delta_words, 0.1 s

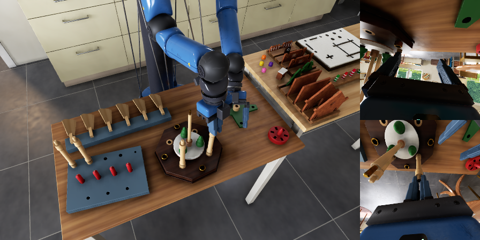R 105 599 424, 11 98 -15, 79 0 61, 9. L 184 707 524, -4 64 -77, 100 1 -5, 94. Base. Camera 1512, -1 79 61, 100 1 0

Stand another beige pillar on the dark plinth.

R up 1 open 14 L near 1 tipaway 0 B500500500
